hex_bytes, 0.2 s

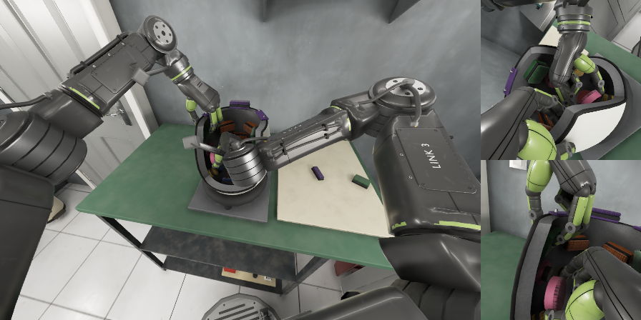R -71 331 377, -43 83 35, 17 -30 94, 28, tips 14 17 124, 15 74 125, 6 45 63, -10 42 56, -22 42 51. L -107 253 429, -12 97 22, -95 -18 25, 27, tips 16 -25 124, 27 -67 125, 8 -66 125, -10 -43 56, -22 -42 51. Base. Camera 501, 0 68 73, 100 0 0

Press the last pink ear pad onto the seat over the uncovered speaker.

7D48EE8AF65B91F738DDF800800800800800800800800800800800800800800800800800800800800800E11800800800800800800800800800800800800800800800800800800
